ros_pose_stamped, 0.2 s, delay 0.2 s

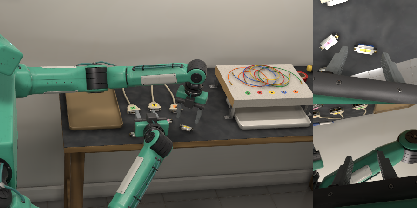R 580 248 941, 0 98 -18, -100 0 -1, 47. L 769 326 854, 0 1 -100, 87 -50 -1, 64. Camera 209 -1153 2055, 22 77 -59, 97 -20 11
right_pose: {position: {x: 0.5803, y: 0.2477, z: 0.9405}, orientation: {x: -0.546, y: 0.540, z: 0.451, w: 0.455}}
right_gripper: {position: 0.0466}
left_pose: {position: {x: 0.7690, y: 0.3257, z: 0.8540}, orientation: {x: -0.865, y: -0.501, z: 0.000, w: 0.003}}
left_gripper: {position: 0.0638}

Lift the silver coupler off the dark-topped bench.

right_pose: {position: {x: 0.5804, y: 0.2477, z: 0.9405}, orientation: {x: -0.546, y: 0.540, z: 0.451, w: 0.455}}
left_pose: {position: {x: 0.7718, y: 0.3243, z: 0.8246}, orientation: {x: -0.863, y: -0.505, z: -0.002, w: 0.000}}
